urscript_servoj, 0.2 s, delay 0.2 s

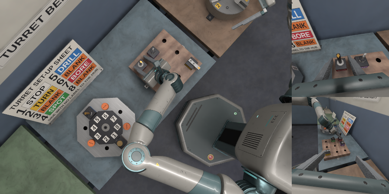R joints 9 55 34 125 -75 93 -20, 464 -386 286, 47 67 -57, 82 -57 0, 128. L joints 92 15 -108 108 -142 72 97, 692 -40 110, 70 -14 -70, -20 -98 0, 61. Torso joints 728. Camera 555 160 1221, 3 -6 -100, -86 -51 1
servoj([0.1599, 0.9633, 0.5865, 2.1844, -1.3041, 1.6186, -0.3431]) # right
rq_move(0) # right
servoj([1.5980, 0.2636, -1.8851, 1.8782, -2.4784, 1.2546, 1.6893]) # left
rq_move(134) # left
set_torso([0.728])

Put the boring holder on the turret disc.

servoj([1.5979, 0.2684, -1.8856, 1.8806, -2.4797, 1.2531, 1.6882]) # left
